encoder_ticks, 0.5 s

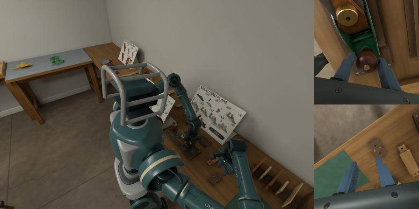R joints 89 66 -82 123 -86 96 68, 370 -265 1069, -1 1 -100, 20 98 1, 35. L joints 107 4 -132 100 -76 49 151, 396 13 919, 0 0 -100, 93 -38 0, 46. Torso joints 468. Base. Camera -92 -459 1826, 33 69 -65, 90 -43 0
3059,2803,1119,3447,1075,3144,2826,35,3268,2098,549,3183,1187,2600,3766,46,468,0,0,2048

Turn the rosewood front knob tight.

3058,2803,1119,3447,1074,3144,2826,35,3268,2098,549,3183,1187,2601,3766,30,468,0,0,2048
